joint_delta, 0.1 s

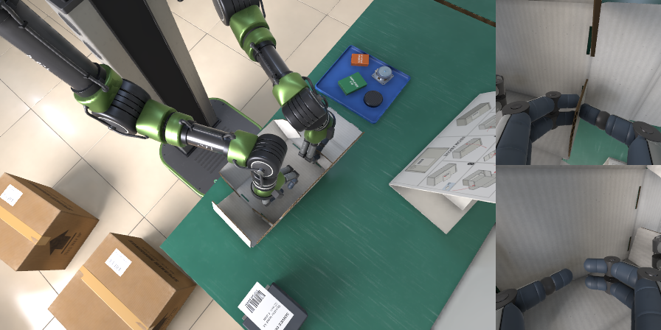R joints -21 6 84 -19 -90 -59, 512 -57 36, 21 37 -91, 8 92 39, 13, tips 0 -15 129, 12 15 130, -12 15 130. L joints -23 6 85 -30 -88 -66, 522 73 47, 21 -24 -95, 10 97 -22, 0, tips 0 8 128, 12 -6 130, -12 -7 130. Torso joints 687. Base. Camera 627 -228 846, -29 18 -94, 76 64 -11

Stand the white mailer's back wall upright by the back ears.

R506483591437411460517t500492501i500508501m500508500 L500501493501502501500t500494497i500504497m500506498 B500500500
